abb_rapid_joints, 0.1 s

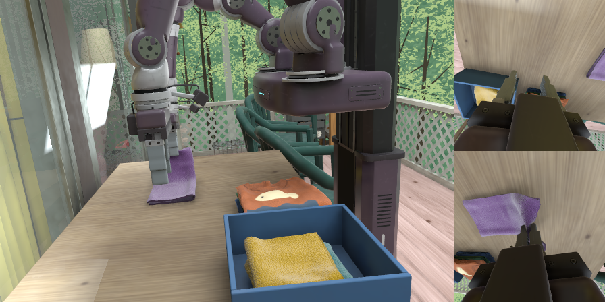R joints 2 46 19 105 37 16 -38, 408 -166 91, -4 17 -99, -1 -99 -17, 8. L joints 20 23 33 102 1 23 -21, 389 309 175, 0 0 -100, 0 -100 0, 52. Torso joints 800. Base. Camera 300 941 373, -6 -96 -26, -99 8 -8
T_ROB_R: MoveAbsJ [2.4,45.6,19.4,104.6,36.8,16.1,-38.1], vmax, fine, tool0;
T_ROB_R: g_MoveTo 7.9;
T_ROB_L: MoveAbsJ [20.2,22.5,32.5,101.6,0.6,23.5,-20.7], vmax, fine, tool0;
T_ROB_L: g_MoveTo 51.8;
Set_torso [799.7];
Set_base [0.0,0.0,0.0];

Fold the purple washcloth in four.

T_ROB_R: MoveAbsJ [1.5,45.4,17.8,105.6,34.2,16.6,-34.5], vmax, fine, tool0;
T_ROB_R: g_MoveTo 4.4;
Set_base [0.1,0.1,0.0];
